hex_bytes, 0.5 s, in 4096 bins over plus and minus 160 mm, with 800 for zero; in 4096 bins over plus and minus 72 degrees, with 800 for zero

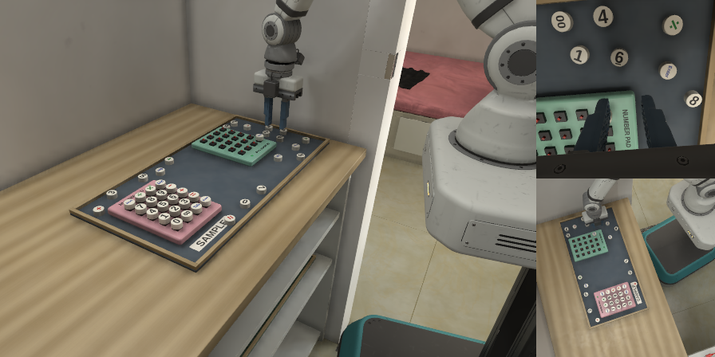R 37 409 966, -1 100 -2, 87 0 -48, 30. Base. Camera 482, 2 51 86, 100 -4 0

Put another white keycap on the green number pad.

94E90D7F68297E3DB6B92800800800
